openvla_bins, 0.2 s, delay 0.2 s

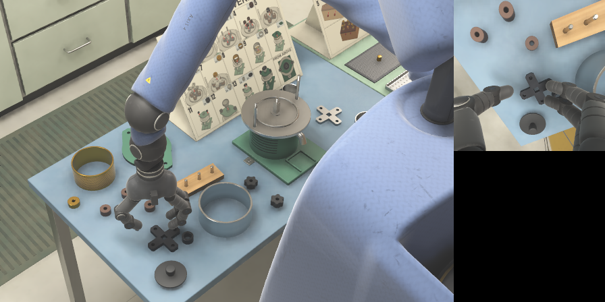R -169 169 1668, -2 70 71, 98 -14 17, 57, tips 0 -40 166, 15 39 167, -15 39 167. Base. Camera 1360, 1 -70 -71

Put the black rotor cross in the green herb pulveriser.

130 128 127 129 83 82 95 128 128 128 128 128 128 128 128 128 128 128 128
